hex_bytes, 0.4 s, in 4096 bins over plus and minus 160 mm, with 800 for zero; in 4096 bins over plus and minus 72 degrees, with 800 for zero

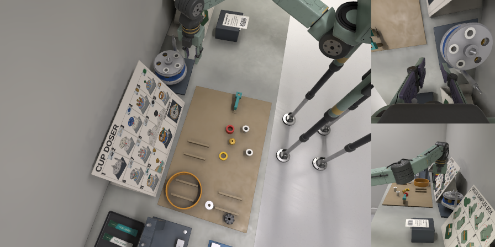R -28 791 624, -1 100 0, -91 -1 42, 36. Base. Camera 961, -6 92 38, 100 7 0

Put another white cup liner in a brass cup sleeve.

89C2EB8D98027F980EB21800800800
